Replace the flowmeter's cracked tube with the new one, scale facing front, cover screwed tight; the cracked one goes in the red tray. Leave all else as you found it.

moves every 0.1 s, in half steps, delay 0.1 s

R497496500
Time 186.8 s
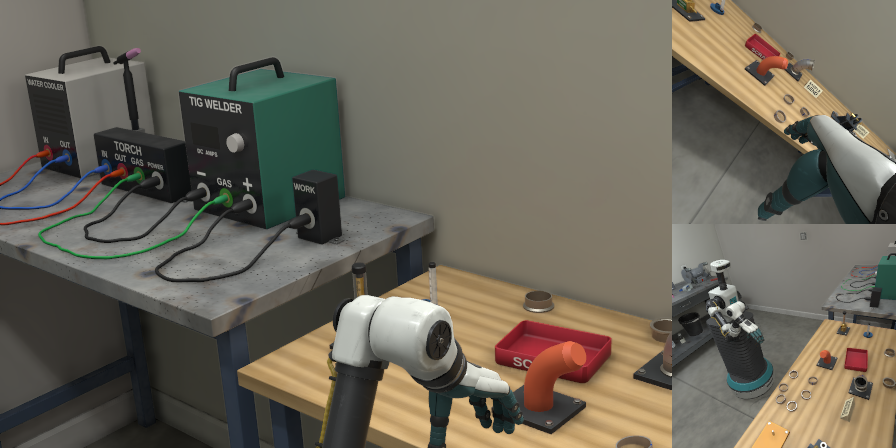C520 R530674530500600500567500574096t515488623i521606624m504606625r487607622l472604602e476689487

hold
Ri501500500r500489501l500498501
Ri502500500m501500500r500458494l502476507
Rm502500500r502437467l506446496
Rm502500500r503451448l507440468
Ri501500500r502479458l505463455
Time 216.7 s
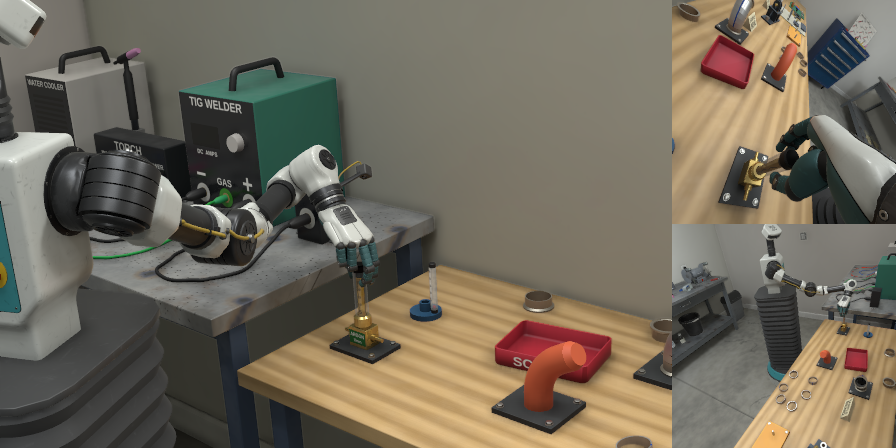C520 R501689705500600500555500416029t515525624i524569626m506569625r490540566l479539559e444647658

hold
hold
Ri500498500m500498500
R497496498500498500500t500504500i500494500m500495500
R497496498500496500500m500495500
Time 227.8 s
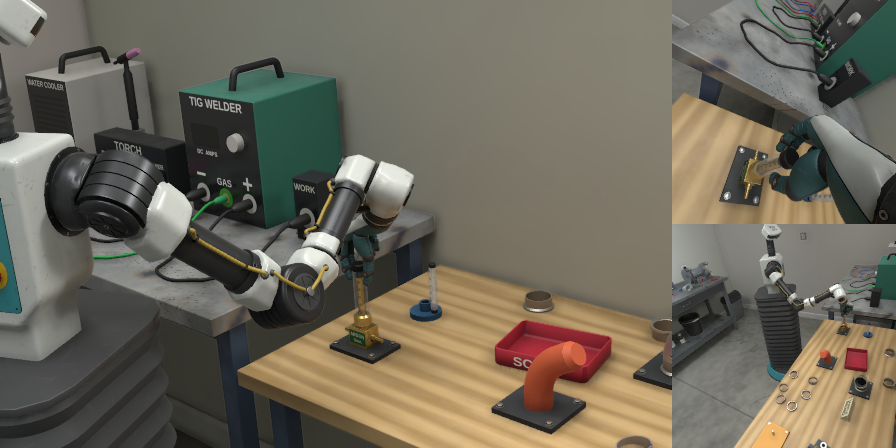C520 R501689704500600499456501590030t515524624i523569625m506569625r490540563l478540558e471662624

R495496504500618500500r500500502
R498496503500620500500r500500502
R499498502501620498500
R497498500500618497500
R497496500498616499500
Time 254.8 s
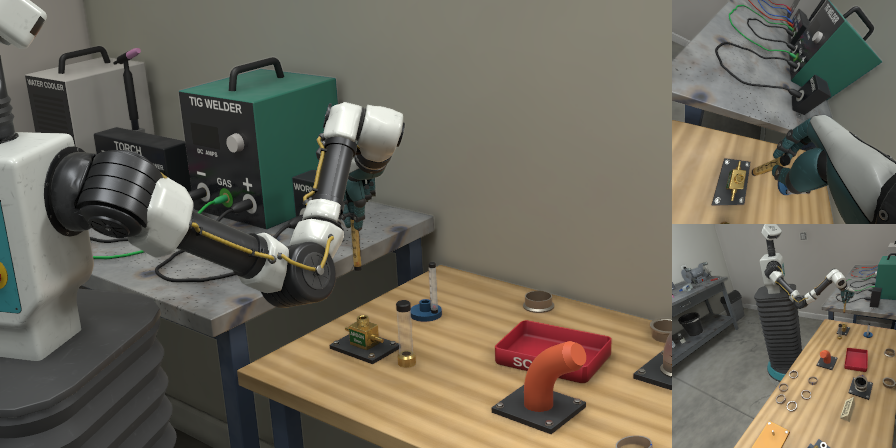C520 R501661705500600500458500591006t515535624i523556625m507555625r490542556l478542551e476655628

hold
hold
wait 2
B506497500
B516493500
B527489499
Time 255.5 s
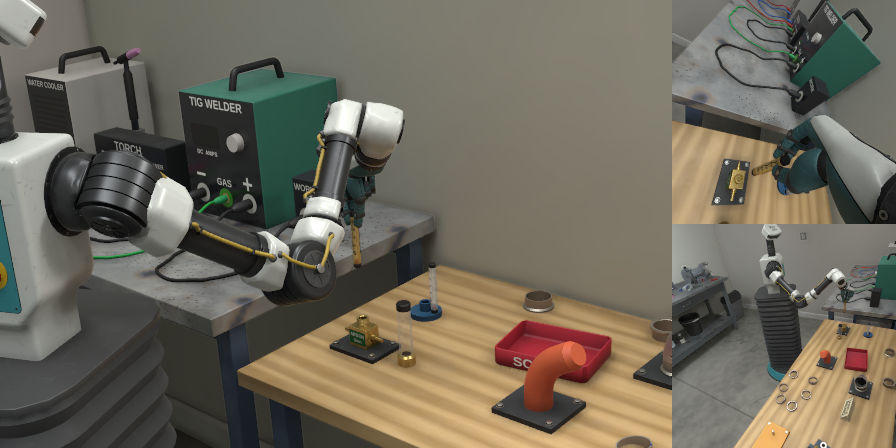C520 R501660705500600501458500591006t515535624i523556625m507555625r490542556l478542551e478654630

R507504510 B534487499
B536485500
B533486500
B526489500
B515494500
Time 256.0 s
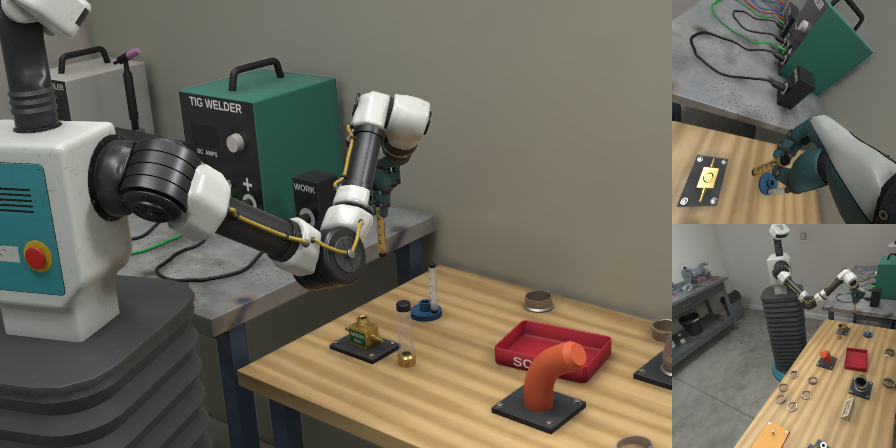C520 R515661719500600500458500591006t515535624i523556625m507555625r490542556l478542551e489654642

hold
hold
hold
hold
hold
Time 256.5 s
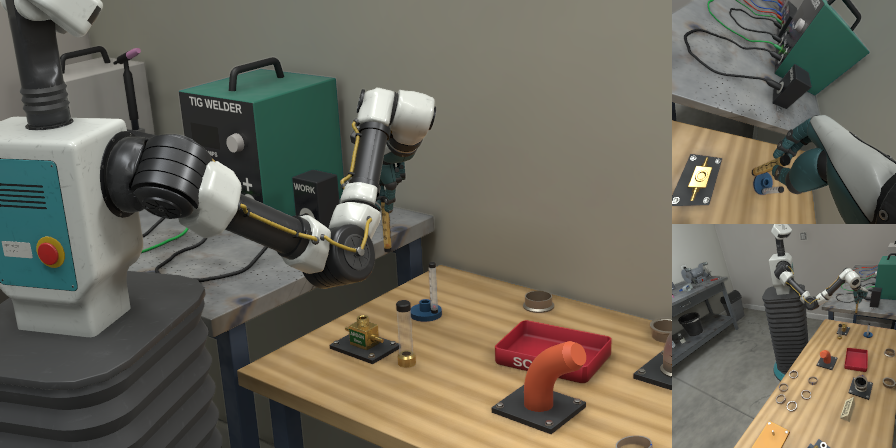C520 R515660720500600501458500591006t515535624i523556625m507555625r490542556l478542551e492654644

hold
hold
hold
hold
hold
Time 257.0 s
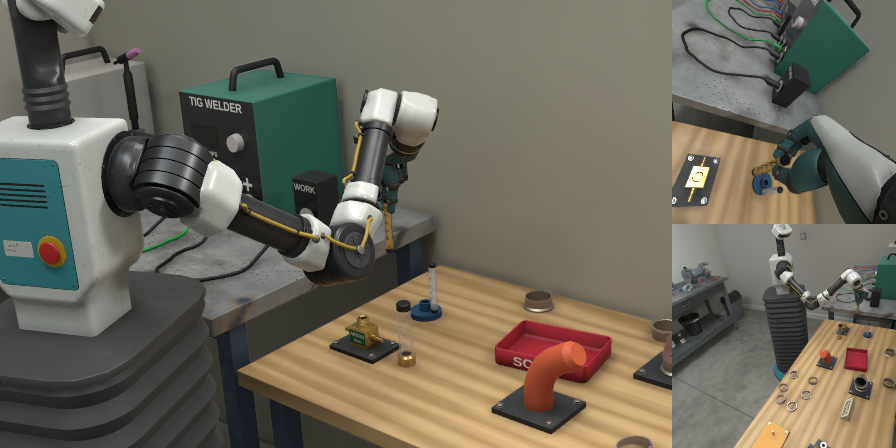C520 R517661721500600500458500591006t515535624i523556625m507555625r490542556l478542551e492654645

hold
R510504493496502495500
R525510484494504488500
R544520471491506478500
R559526462488508473500
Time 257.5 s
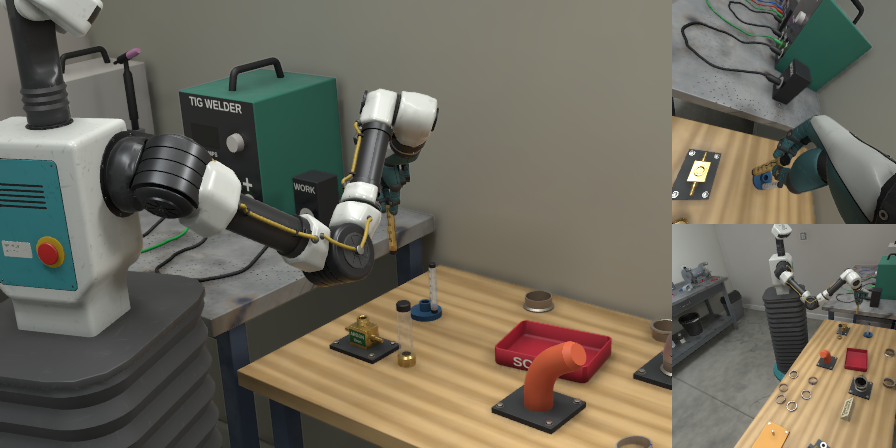C520 R520662719505600498459504591006t515535624i523556625m507555625r490542556l478542551e492654643

R571534456485508466500
R578536453482510464500
R580538453483510462500
R582538451483510462500
R583540450483510462500
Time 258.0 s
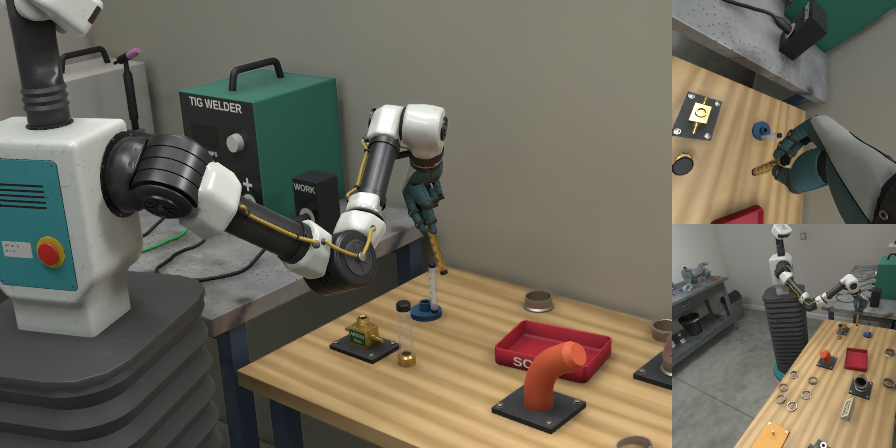C520 R540671708531594484471526592006t515535624i523556625m507555625r490542556l478542551e492657639

R583540450482510461500
R582540451482510461500
R582542451482510461500
R580542453483510462500
R580542453483510462500
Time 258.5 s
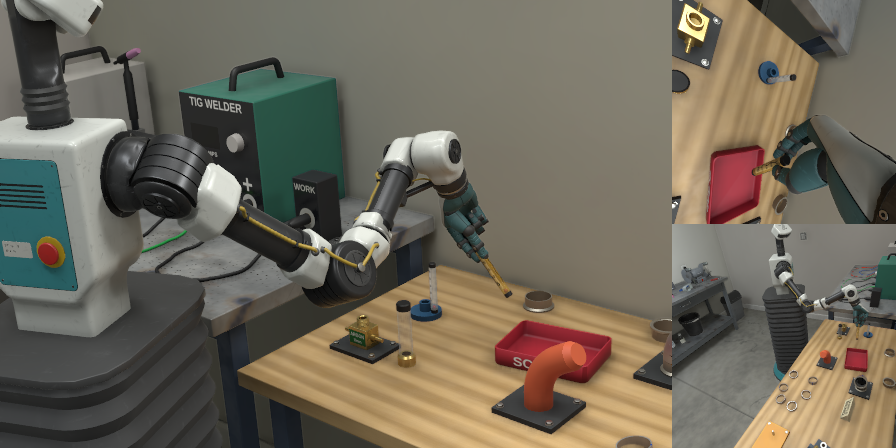C520 R562682695556576467490546588006t515535624i523556625m507555625r490542556l478542551e491660635

R580542453483510462500
R576546455484508465500
R562556464487506470500
R545564474491506478500
R524568485495504486500
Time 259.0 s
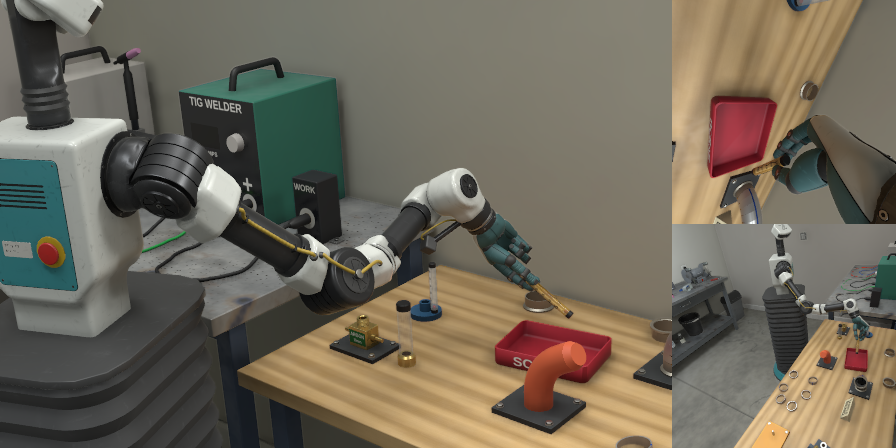C520 R581693685570554453510557581006t515535624i523556625m507555625r490542556l478542551e490662635

R510566493
R498566499
R496560499
R492548501
R490532503
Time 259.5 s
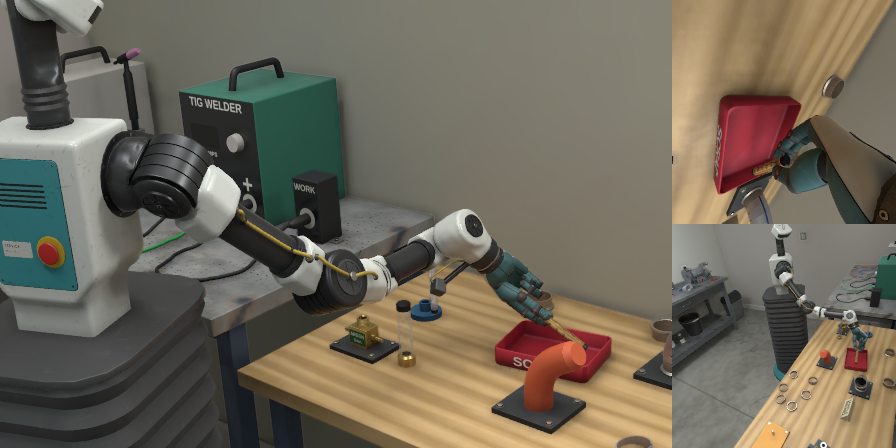C520 R584708683572550452514558580006t515535624i523556625m507555625r490542556l478542551e488663637

R490516503
hold
hold
hold
Rt501513496i499493498m499493497r500501500
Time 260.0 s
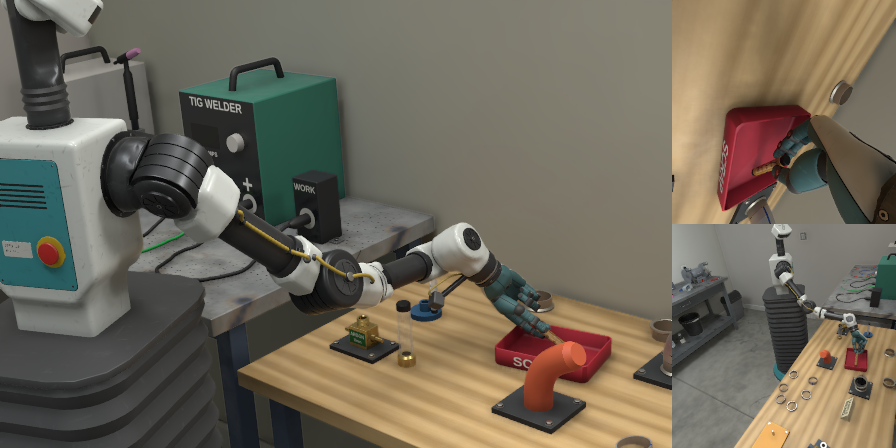C520 R583713684572550452514558580006t515535624i523556625m507555625r490542556l478542551e486663638

Rt500505499i500498499m500498499r500501500
Rt500499500i500501500m500501500r500499500
Rt500497500i499503500m500503500r500499500
Rt500495500i500505500m500505500
Rt500490499i500510499m500513499r500499504l501498503
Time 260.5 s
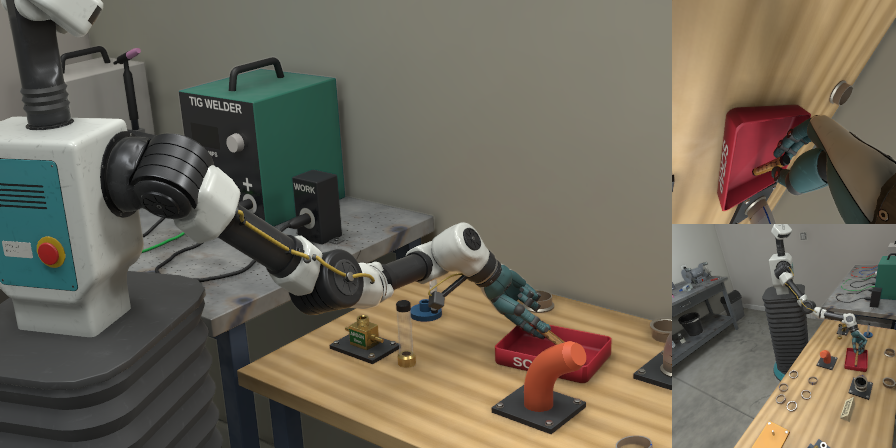C520 R583713684572550452514558580011t515532624i523559626m506557626r490542556l478542551e486663638

Rt500494500i500509500m500510500l500499503
Ri500505500r500499507l501498506
R498490499t500501500m500501500l500499504
R498470499t500501500m500499500r500500504
R498444499r500500502l500500502
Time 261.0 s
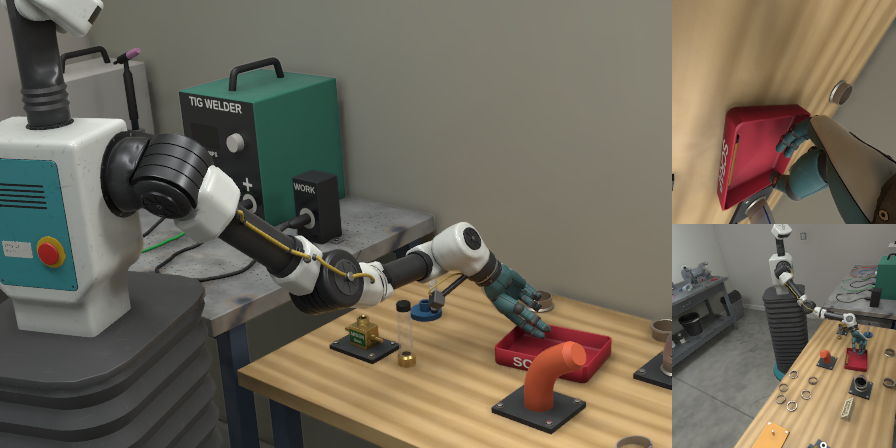C520 R583713684572550452514558580027t515526624i524568625m507568625r490540563l478540557e486663638

R497416498r500500502l501499502
R494400501l501500502
R485392514508506503500
R474398528516512509500l500500501
R454424551527522518500
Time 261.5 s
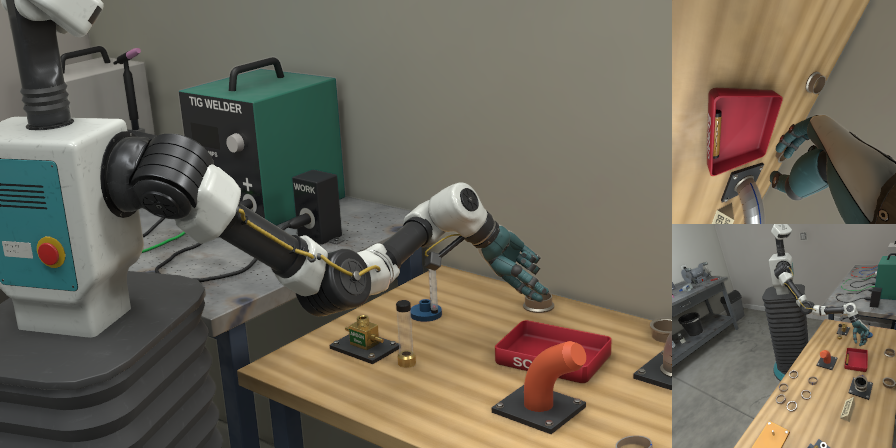C520 R581692685570552452515555582026t515526624i524568625m507567625r490540566l479539559e489662635

R440450567533530522500
R430474577538534526500
R430484577541534526500
R430490577544534528500
R431490576544534528500
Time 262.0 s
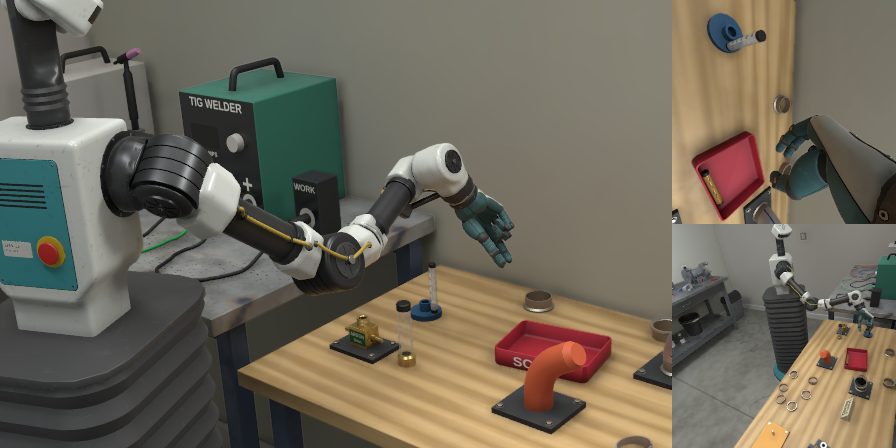C520 R564684705543581459530530591026t515526624i524568625m507567625r490540566l479539560e487658647

R429490574542534527500
R429490574542534527500
R428492576542534527500
R429494574542534527500
R433502570540532527500
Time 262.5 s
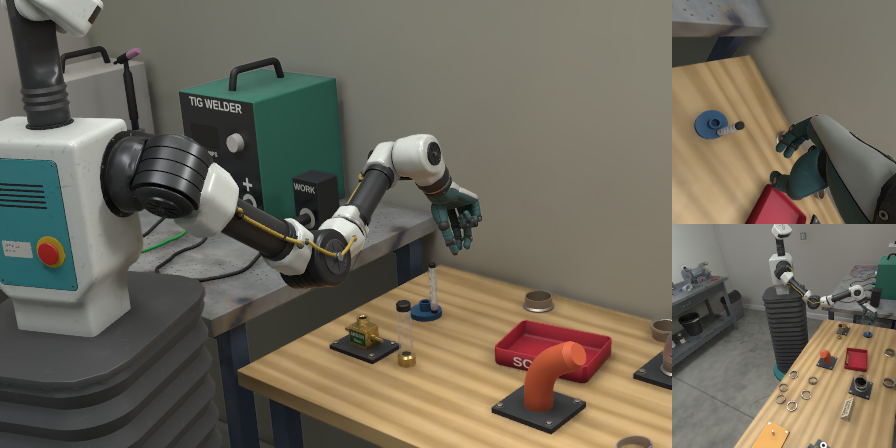C520 R548684722516597481549509587026t515526624i524568625m507567625r490540566l479539560e482658652

R440512560535528524500
R460528540524520515500
R480538517
R494530501
R497512498502500501500
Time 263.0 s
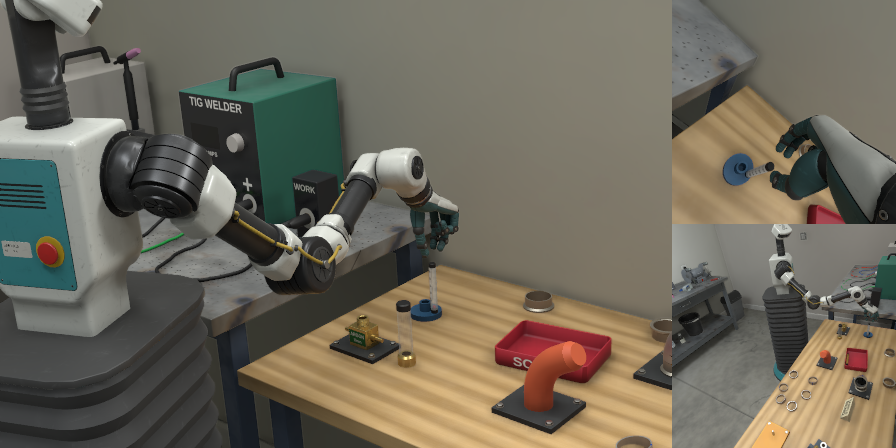C520 R537690734500600499562500578026t515526624i524568625m507567625r490540566l479539560e476661653

hold
hold
hold
R497514498t500502500i500499500m500498500
R498532496500500497500t501508498i499496499m500496498r500500499l500500498
R498544496t500503500i500499500m500498500r500499500l501500500
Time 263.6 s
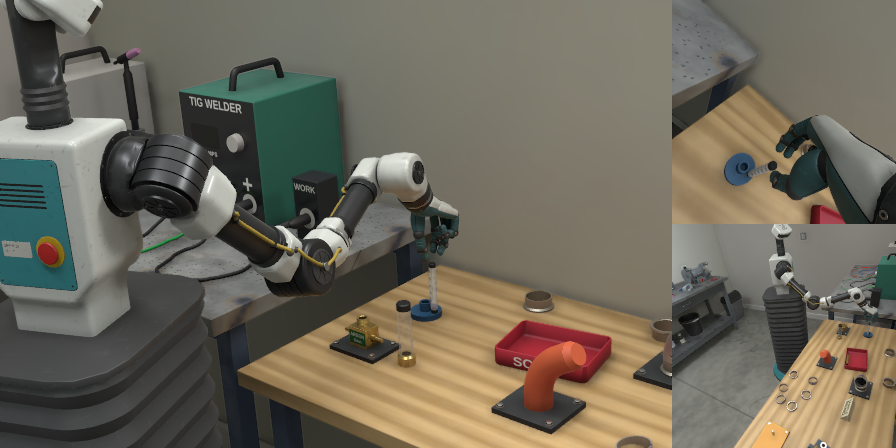C520 R537692734500600500562500578025t515527624i524568625m507567625r490540566l479539560e476662653

R497542498t501508498i500496499m500496499r500500498l500500499
R497542498t499500500i501500500m499500500r500500501l500500501
R498536499t499496501i500500501m500502501
R498520499i500501501
hold
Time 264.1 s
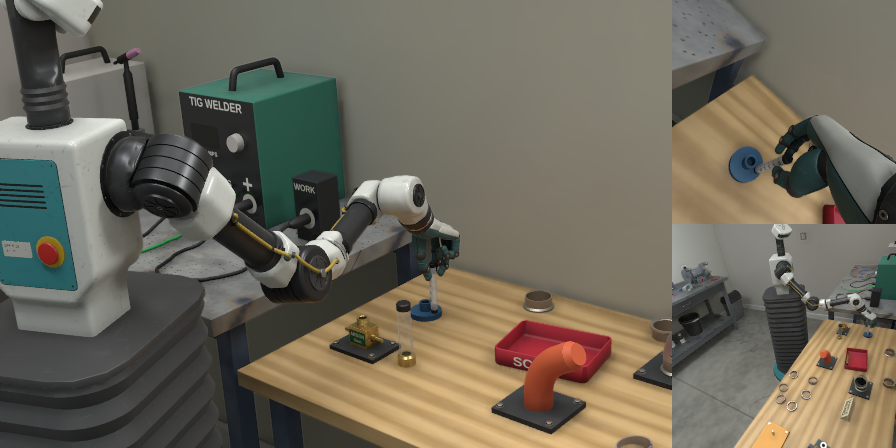C520 R537703733501600500562500578018t515532623i524565625m506564625r490540566l478539559e474664651

hold
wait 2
Rt500506500i500494500m500494500
hold
Rt500506500i500494500m500494500
Rt500505500i500494500m500494500
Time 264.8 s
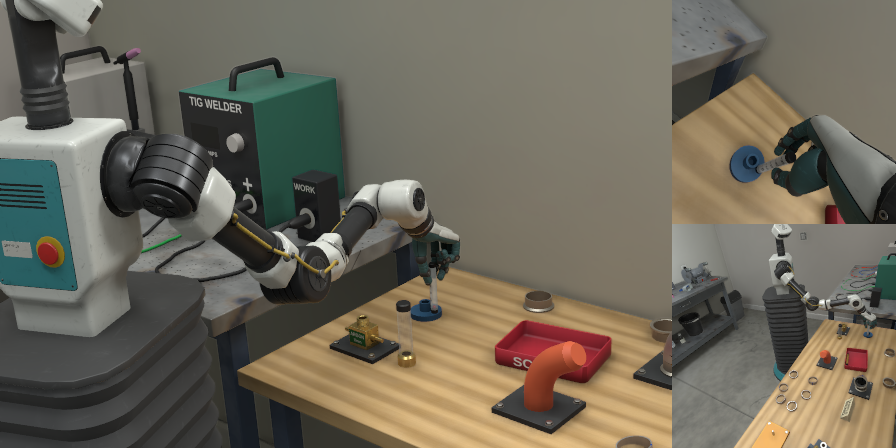C520 R537704733501600500562500578012t515533624i524560626m506560626r490540566l478539560e474664651

Rt500505500i500494500m500494500
Rt501501499i500498499m500498499
Rt501509497i499496498m499497498r500500499l500500499
Rt502516494i498493497m499494496r500500497l501500497
Rt502520493i498491497m499492496
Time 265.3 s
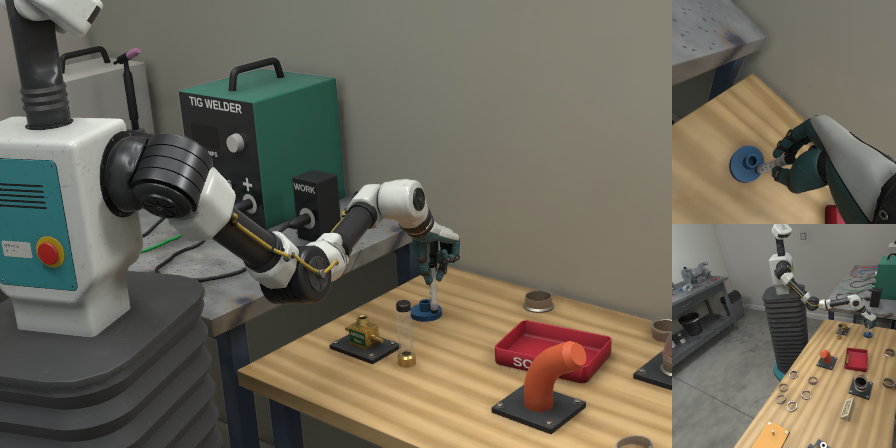C520 R537704733501600500562500578008t515534625i524557626m506557626r490540566l478539560e474664651

R496486499i498490496r500500497l501501497
R496474499m500492496r500500497l501501497
R498464499i497489496r500500497
R498456499r500500497l500500498
R498434499
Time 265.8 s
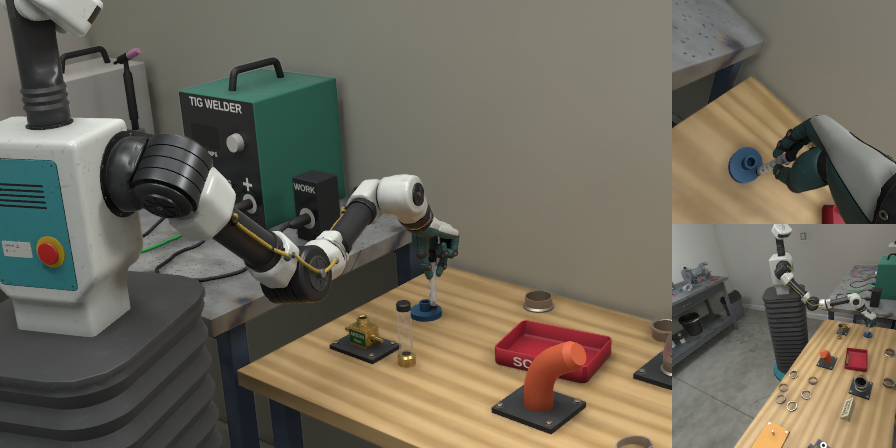C520 R537700733501600500562500578005t514537624i524557626m506556625r490540561l479540554e474664651

R496414499500498500500r500501497l500500498
R489398494500492500500
R480396490500484500500
R466402479500468500500r499501499l500501499
R453414472499454502500
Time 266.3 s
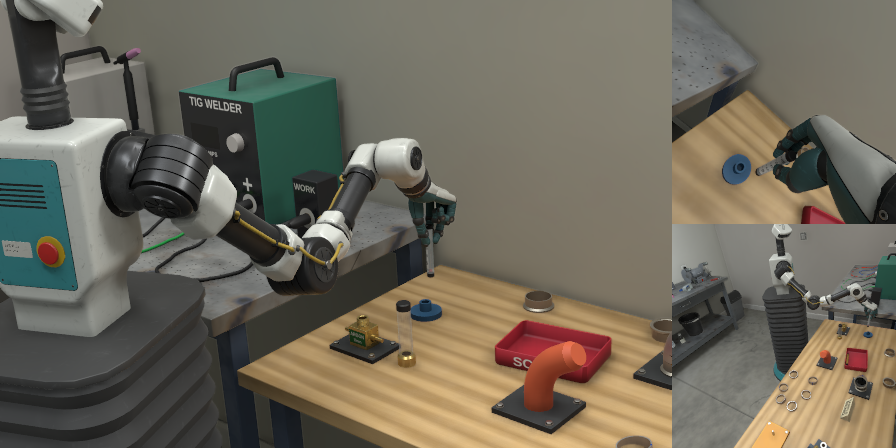C520 R536681733501600500559499581005t514537624i524557626m506556625r490541558l479540552e477661653

R444432465499444502500
R439444464499440502500r500501499l500501499
R439454464499442502500
R444458468499446502500
R455468474499456502500
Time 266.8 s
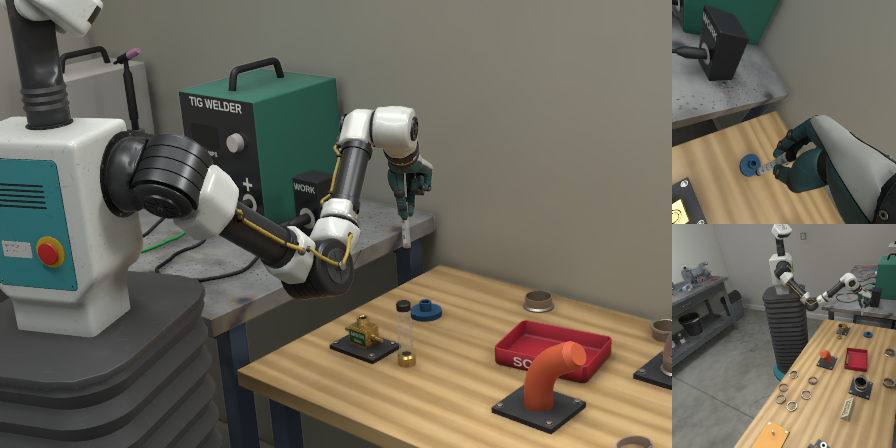C520 R524665725501600500519500598005t514537624i524557626m506556625r490542556l478542551e484661646

R466476482499468502500
R480486490500482503500
hold
hold
hold
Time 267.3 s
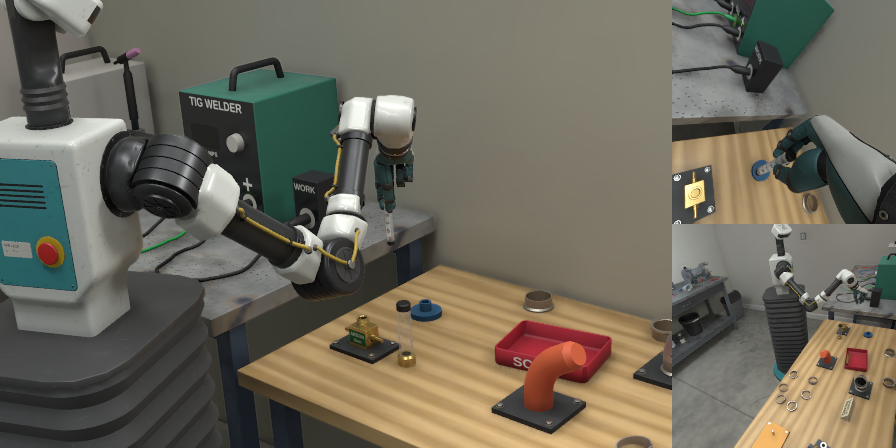C520 R517660721500600500495500600005t514537624i524557626m506556625r490542556l478542551e487659643

B496501500
B484505501
B469510503
B458514504
B456515503
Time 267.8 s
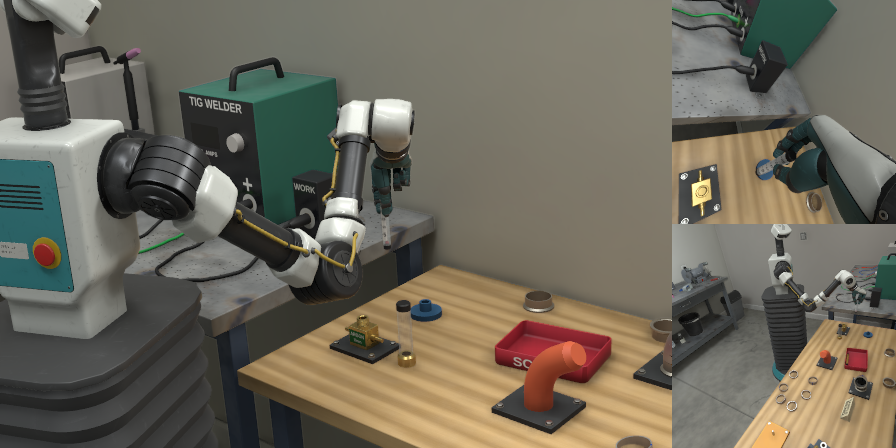C520 R512661716499600500494500600005t514537624i524557626m506556625r490542556l478542551e480660634

B461513502
B475508502
hold
hold
hold
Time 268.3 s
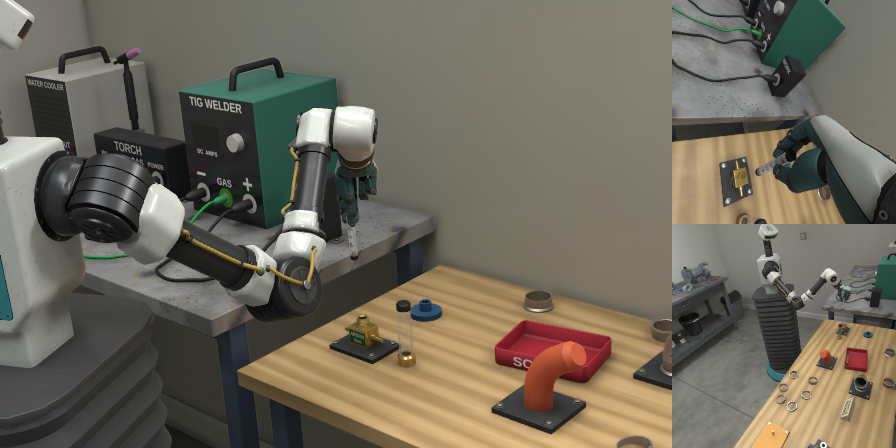C520 R499659702501600501494499600005t514537624i524557626m506556625r490542556l478542551e472659626

hold
hold
hold
hold
hold
